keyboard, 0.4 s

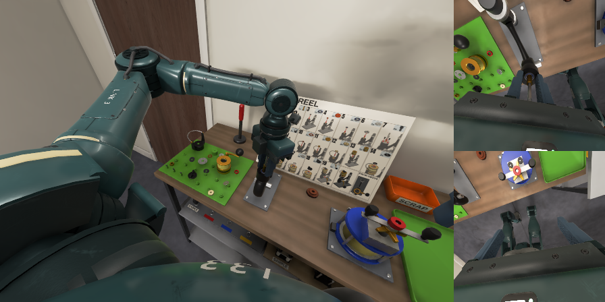R 296 166 52, 0 100 0, 80 0 -60, 110. L 111 331 317, 0 100 0, 41 0 -91, 27. Base. Head 37 40. Camera 483, 0 64 77, 100 0 0

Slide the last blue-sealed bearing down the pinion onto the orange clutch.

L> r37
